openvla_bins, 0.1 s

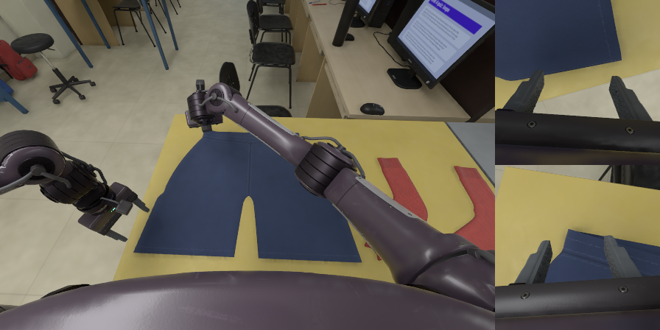R -152 -156 722, -14 -2 99, 97 -19 14, 62. L -316 160 538, 13 61 78, -40 75 -52, 78. Base. Head 0 55. Camera 739, 0 -57 -82

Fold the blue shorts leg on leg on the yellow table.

128 128 128 128 128 128 143 128 130 128 128 137 138 181 128 128 128 128 128
